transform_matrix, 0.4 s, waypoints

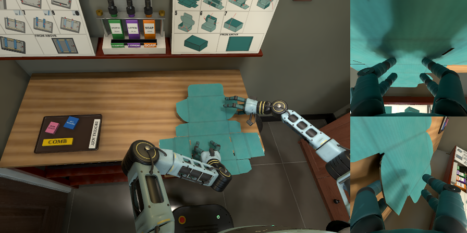R 636 -99 864, 41 78 -47, -6 54 84, 56, tips 18 -37 131, 19 35 131, -19 35 131, -19 -35 131. L 444 40 810, 77 1 -63, -1 100 -1, 50, tips 18 34 131, 19 -32 131, -19 -33 131, -19 33 131. Base. Camera 170 249 1637, 47 -9 -88, -7 -100 6
right matrix: -0.910 -0.063 0.409 0.636 0.314 0.537 0.783 -0.099 -0.269 0.841 -0.469 0.864; gripper: 0.056; thumb: 0.018 -0.037 0.131; index: 0.019 0.035 0.131; middle: -0.019 0.035 0.131; ring: -0.019 -0.035 0.131
left matrix: -0.634 -0.013 0.773 0.444 -0.013 1.000 0.006 0.040 -0.773 -0.006 -0.634 0.810; gripper: 0.050; thumb: 0.018 0.034 0.131; index: 0.019 -0.032 0.131; middle: -0.019 -0.033 0.131; ring: -0.019 0.033 0.131
base: 0.000 0.000 0.000

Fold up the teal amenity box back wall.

right matrix: -0.607 -0.775 0.176 0.564 -0.237 0.388 0.891 -0.106 -0.758 0.499 -0.419 0.914; gripper: 0.052; thumb: 0.019 -0.033 0.131; middle: -0.019 0.036 0.131; ring: -0.019 -0.036 0.131
left matrix: -0.642 -0.007 0.767 0.443 -0.002 1.000 0.008 0.041 -0.767 0.004 -0.642 0.802; thumb: 0.020 0.032 0.131; index: 0.019 -0.035 0.132
